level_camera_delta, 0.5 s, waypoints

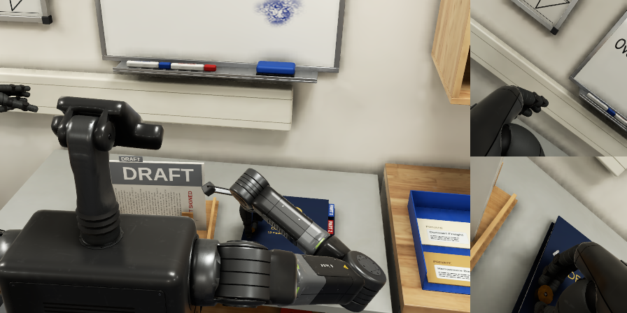R 34 894 1161, -1 100 0, 20 1 98, 18, tips 14 29 124, 24 63 125, 6 63 125, -9 40 59, -21 39 54. L -509 571 1264, 85 30 43, 44 1 -90, 96, tips 15 12 123, 21 -106 124, 4 -106 125, -13 -107 122, -28 -104 102. Base. Camera 1823, 0 50 86, 100 1 0

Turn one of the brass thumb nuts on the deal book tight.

R500500499500407500507t500497500i500503500m500504500r500500500l500500500 L501500499 B500500500
